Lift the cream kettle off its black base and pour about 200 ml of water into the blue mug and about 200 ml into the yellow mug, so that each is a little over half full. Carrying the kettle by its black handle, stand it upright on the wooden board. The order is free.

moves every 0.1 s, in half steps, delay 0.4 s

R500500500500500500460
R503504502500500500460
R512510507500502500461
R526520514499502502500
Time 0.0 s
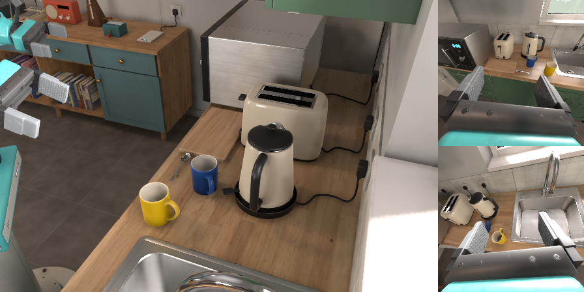C537 R431586390590542488483508402094 L384608523598517486482520404094

R541532521498504503500
R555544529498504503500
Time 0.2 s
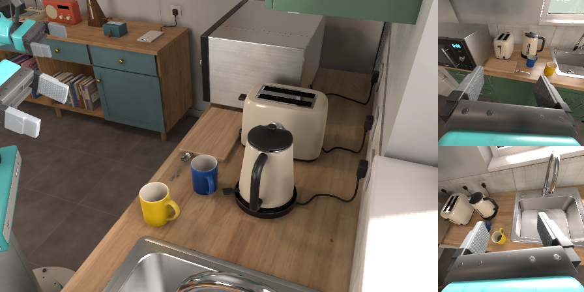C537 R431587390590542488483508402086 L384608523598517486482520404094

R567554537499506506500
R575562542499506506500
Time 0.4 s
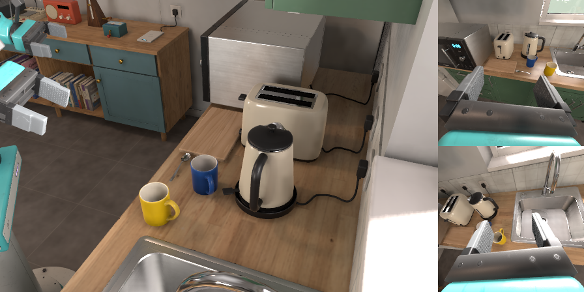C537 R433588391590542487482508402068 L384608523598517486482520404094

R578562544497506505500
R578562542497506505500
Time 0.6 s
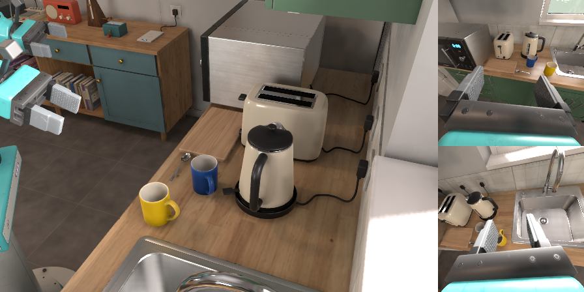C537 R438592394589544485480506402053 L384608523598517486482520404094

R578560542497506505500
R577562543497506505500
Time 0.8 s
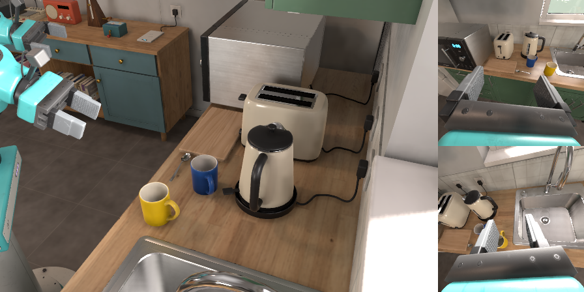C537 R445598399587546483478505403052 L384608523598517486482520404094

R575560542499506506500
R577562543499506506500
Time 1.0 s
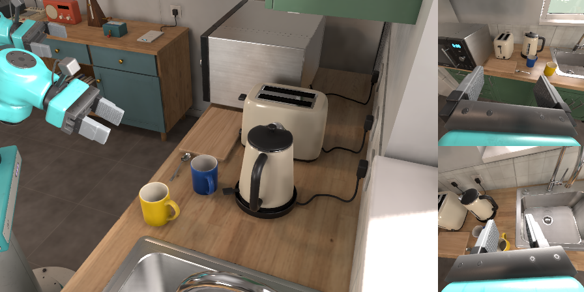C537 R456607405586548480475503403052 L383608523598517486482520404094

R577562543497508505500
R577562543497508505500
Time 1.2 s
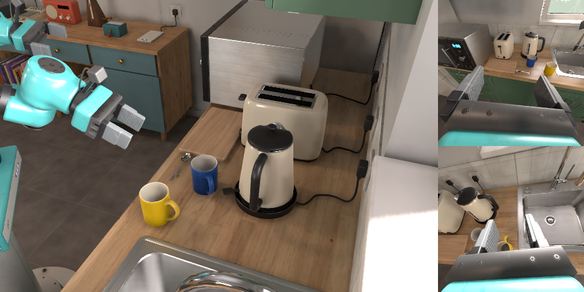C537 R462612408584549478473502404052 L384608523598517486482520404094

R578562542497506505500
R576562541497506505500
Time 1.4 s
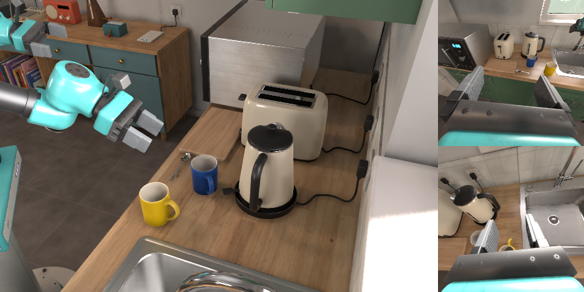C537 R473620414582551475470500404052 L384608523598517486482520404094

R575562542497506505500
R577564536498506503500
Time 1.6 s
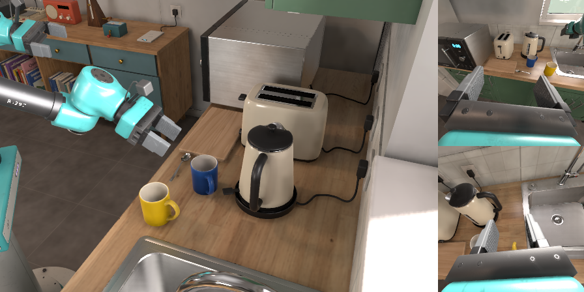C537 R479626418581552472468499405052 L384608523598517486482520404094

R575566523498506503500
R569566510
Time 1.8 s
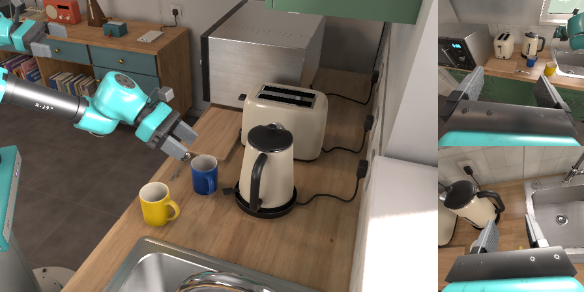C537 R488632423579553470466497406052 L384608523598517486482520404094

R556558497499502502500
R540544489
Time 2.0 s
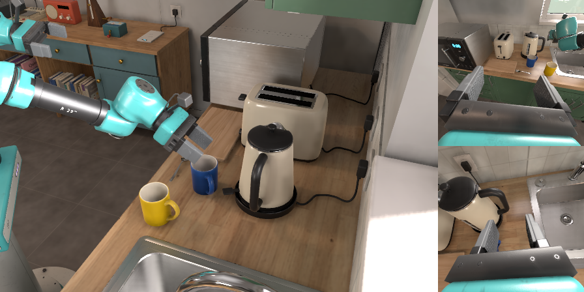C537 R496639427577555467464495407052 L384608523598517486482520404094

R524528492
R511514493
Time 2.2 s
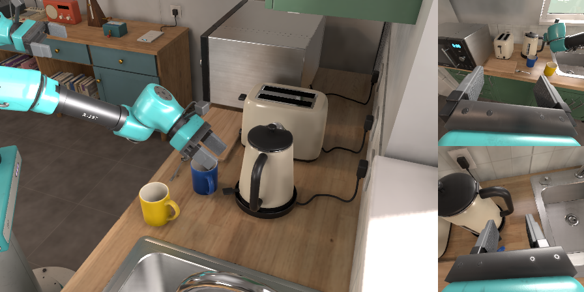C537 R506648430576556465462494408052 L384608523598517486482520404094

R504506498
hold
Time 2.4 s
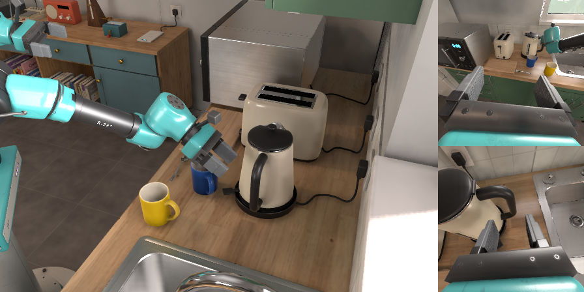C537 R510654429575556465461494408052 L384608523598517486482520404094

hold
R500500500
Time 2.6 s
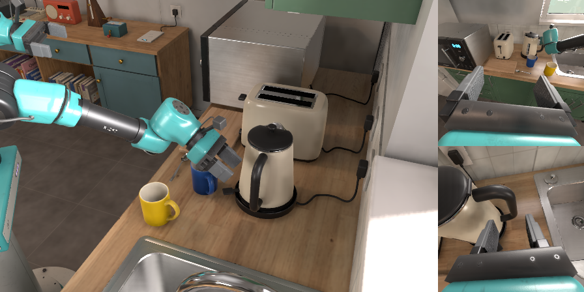C537 R512655428575556465461494408052 L384608523598517486482520404094

R507504497
R513508494
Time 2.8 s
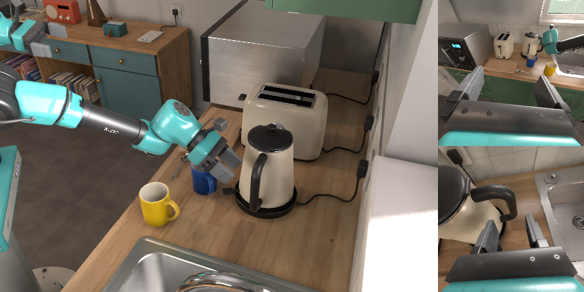C537 R512656428575556465461494408052 L384608523598517486482520404094

R523518486
R532524482
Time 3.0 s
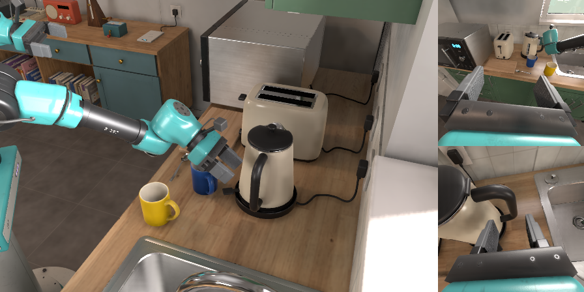C537 R512656428575556465461494408052 L384608523598517486482520404094

R539528479
R538526481500498500500
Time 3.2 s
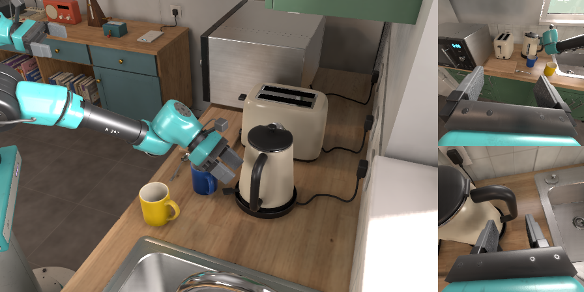C537 R513657427575556465461494408052 L384608523598517486482520404094

R532524482
R527520486
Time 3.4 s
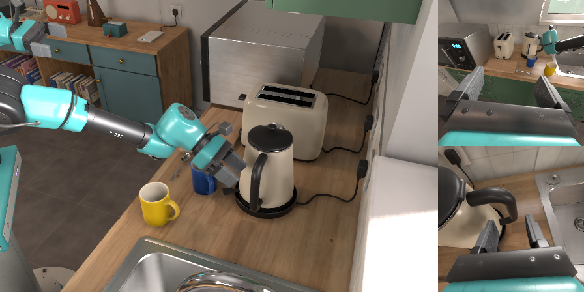C537 R517659426575556465461494408052 L384608523598517486482520404094

R527520486
R525518487
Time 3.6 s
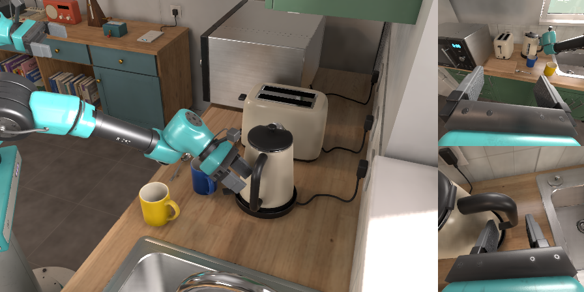C537 R520661424575556465462494408052 L384608523598517486482520404094

R521516489
R514510492
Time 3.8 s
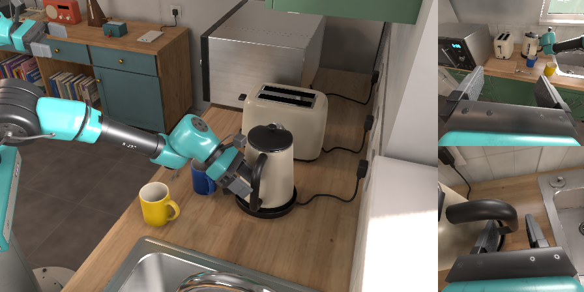C537 R524664422575556465462494408052 L383608523598517486482520404094

hold
R502502501
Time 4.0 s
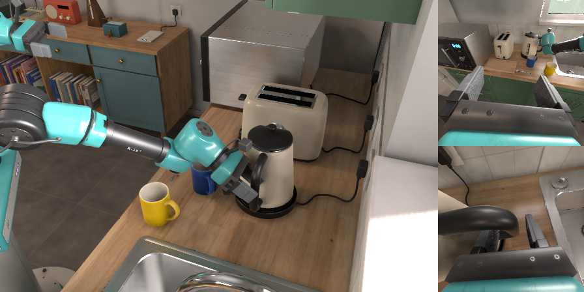C537 R527666421575556465462494408052 L384608523598517486482520404094

hold
hold
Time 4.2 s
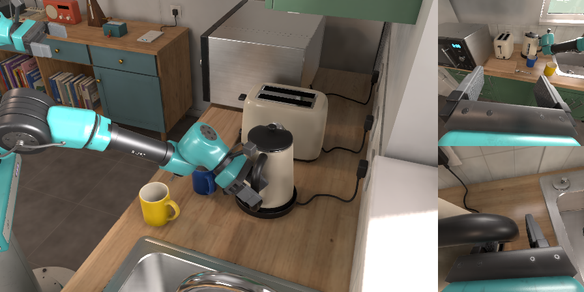C537 R529667420575556465462494408052 L384608523598517486482520404094

R500498500500500500460
R500498500500500500460
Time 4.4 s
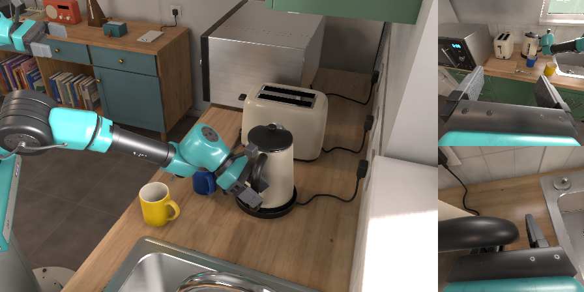C537 R529668420575556465462494408052 L384608523598517486482520404094

R500500500500500500460
R500500500500500500460
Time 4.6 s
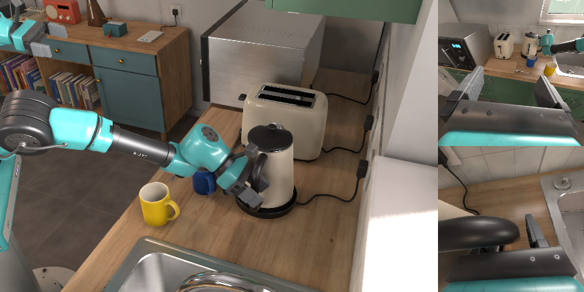C537 R529668420575556465462494408052 L384608523598517486482520404094

R500500500500500500466
hold
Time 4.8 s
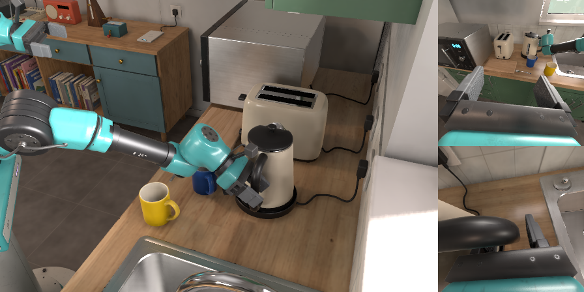C537 R529668420575556465462494408047 L384608523598517486482520404094

hold
R500500500500500500500
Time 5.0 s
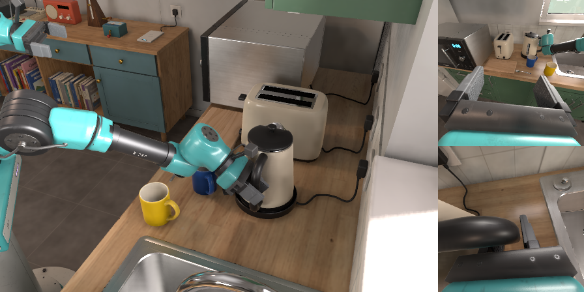C537 R529668420575556465462494408026 L384608523598517486482520404094

hold
hold
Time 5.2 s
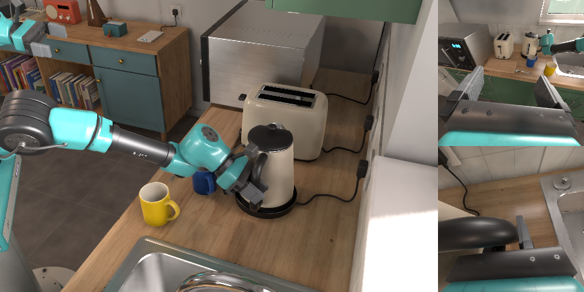C537 R529668420575556465462494408023 L384608523598517486482520404094

R500494500
R500486500
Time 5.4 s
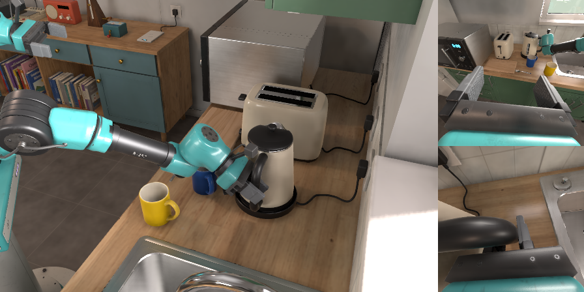C537 R529668420575556465462494408023 L384608523598517486482520404094

R500470500
R500456500
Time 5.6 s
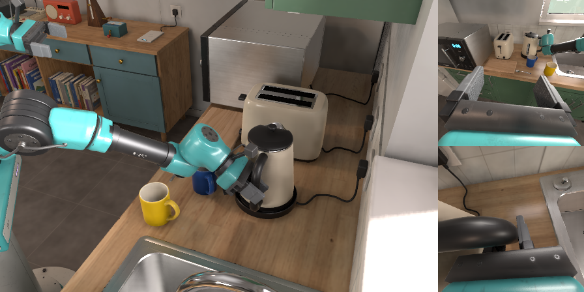C537 R529668420575556465462494408023 L384608523598517486482520404094

R501440503
R498426503
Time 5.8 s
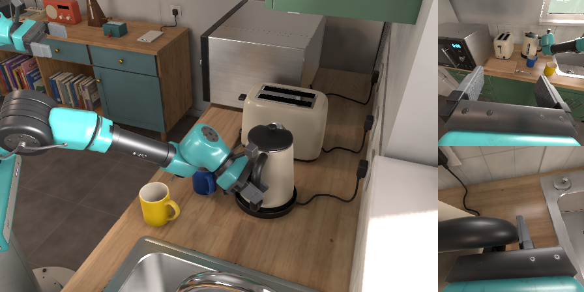C537 R529667420575556465462493408023 L384608523598517486482520404094

R498430503
R499444502513500494500
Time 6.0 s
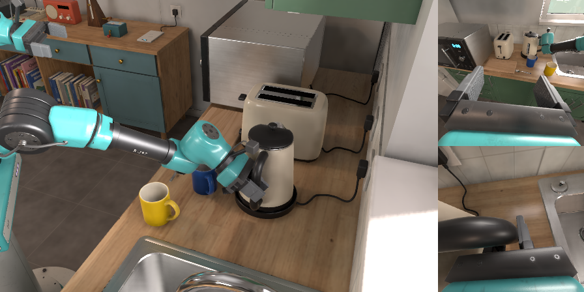C537 R529665419574556463463490408023 L384608523598517486482520404094

R500464500
R500474500511500493500
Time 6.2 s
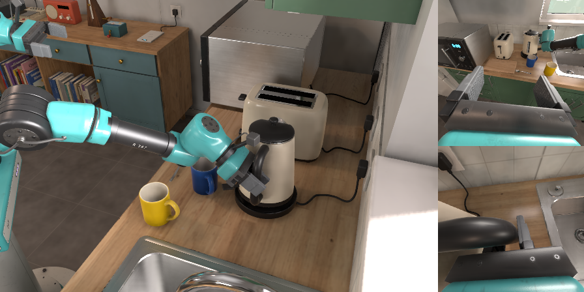C537 R529657419574556463462489408024 L384608523598517486482520404094

R500488504
hold
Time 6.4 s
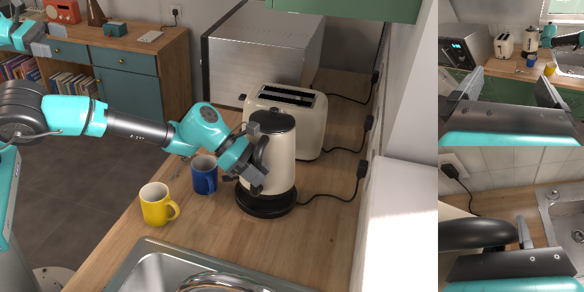C537 R529653420574556464462490408023 L384608523598517486482520404094

R499494502
hold
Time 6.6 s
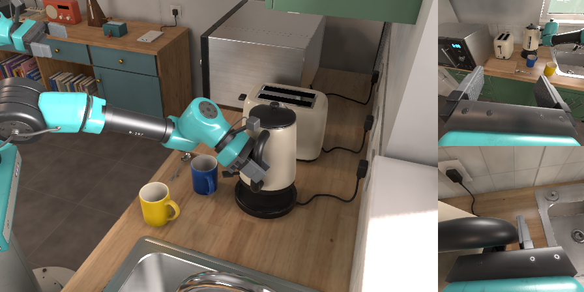C537 R529650419575556464462492408023 L384608523598517486482520404094

R499492502512500496500
hold
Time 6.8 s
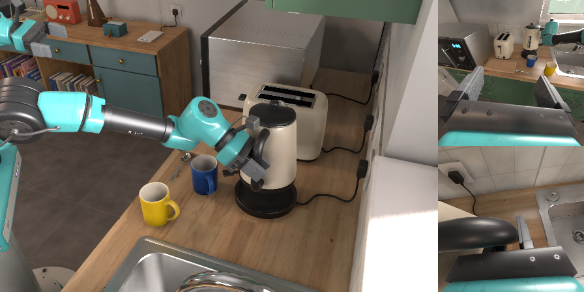C537 R529649420575556465462492408023 L384608523598517486482520404094

R499492502
hold
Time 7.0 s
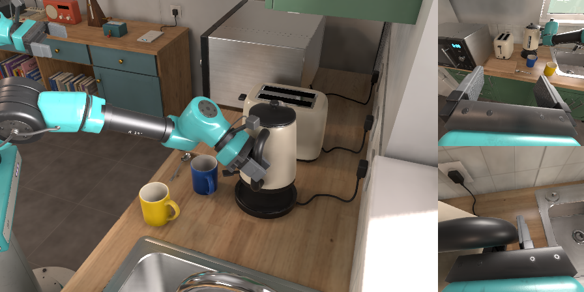C537 R529649420575556465462492408023 L384608523598517486482520404094

R499494502510500495500
hold
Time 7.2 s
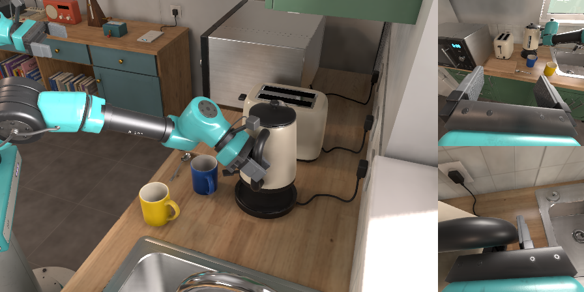C537 R529649420575556465462493408023 L384608523598517486482520404094

R492488497508500498500
R486482492506500499500
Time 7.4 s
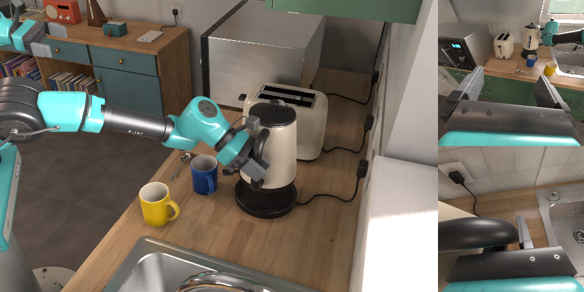C537 R529649420575556465462493408023 L384608523598517486482520404094

R473470483501498498500
R459458472497496501500
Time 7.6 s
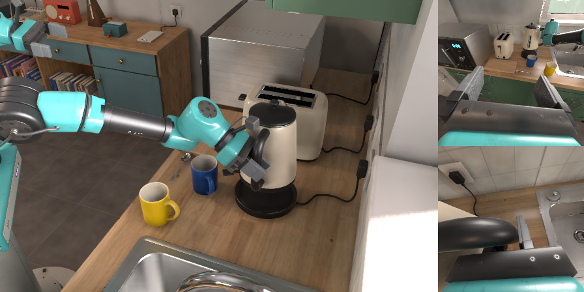C537 R529649420576556466462494408023 L384608523598517486482520404094

R444448461491494504500
R434442454487492506500
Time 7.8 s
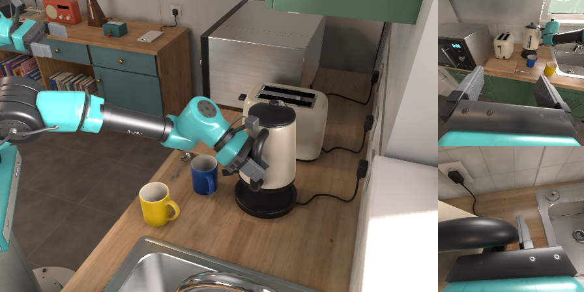C537 R528649419575556465462492408024 L384608523598517486482520404094

R428442453484492507500
R424444452482492506500
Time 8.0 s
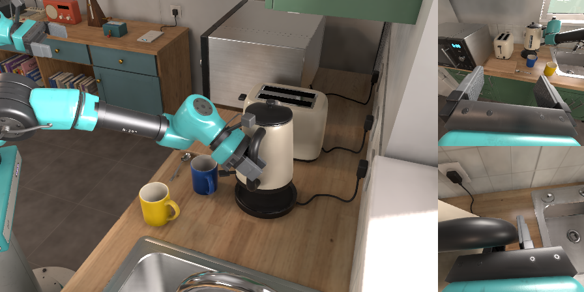C537 R525646417575555463463489408024 L384608523598517486482520404094

R422452451480490506500
R422458451479490508500
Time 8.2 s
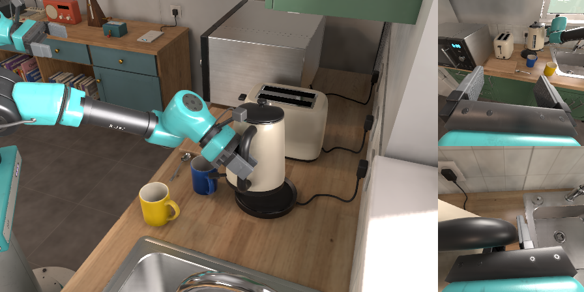C537 R519640411574555461466480408023 L384608523598517486482520404094

R420468455476492508500
R418474458475492506500
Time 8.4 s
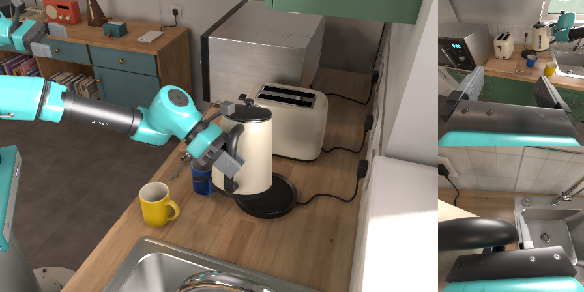C537 R509633404574552457471467410023 L384608523598517486482520404094

R417484462477492507500
R417492467477492507500
